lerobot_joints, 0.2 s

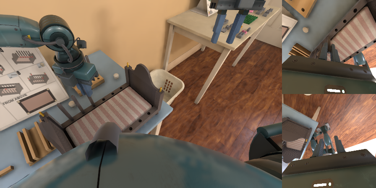R joints 116 60 -99 93 -65 112 -128, 409 -327 300, -24 6 -97, -25 -97 0, 35. L joints 110 31 -114 108 -78 72 -138, 423 110 147, 0 1 -100, -49 -87 -1, 11. Torso joints 322. Base. Head -12 52. Camera 103 -16 503, 60 -13 -79, -21 -98 0
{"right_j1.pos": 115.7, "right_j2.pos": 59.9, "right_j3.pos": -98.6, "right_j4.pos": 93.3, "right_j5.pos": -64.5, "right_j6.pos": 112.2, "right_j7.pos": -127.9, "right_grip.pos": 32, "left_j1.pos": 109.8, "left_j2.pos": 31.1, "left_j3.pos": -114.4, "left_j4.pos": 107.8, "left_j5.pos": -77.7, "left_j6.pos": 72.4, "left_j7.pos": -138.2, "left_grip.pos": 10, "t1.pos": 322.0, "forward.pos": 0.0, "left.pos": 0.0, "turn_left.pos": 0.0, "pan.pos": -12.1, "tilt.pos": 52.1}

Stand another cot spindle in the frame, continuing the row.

{"right_j1.pos": 115.7, "right_j2.pos": 59.8, "right_j3.pos": -98.6, "right_j4.pos": 93.2, "right_j5.pos": -64.5, "right_j6.pos": 112.2, "right_j7.pos": -128.0, "right_grip.pos": 32, "left_j1.pos": 108.8, "left_j2.pos": 31.0, "left_j3.pos": -114.9, "left_j4.pos": 107.7, "left_j5.pos": -78.8, "left_j6.pos": 71.5, "left_j7.pos": -138.0, "left_grip.pos": 0, "t1.pos": 322.0, "forward.pos": -0.1, "left.pos": 0.0, "turn_left.pos": 0.0, "pan.pos": -12.1, "tilt.pos": 52.0}
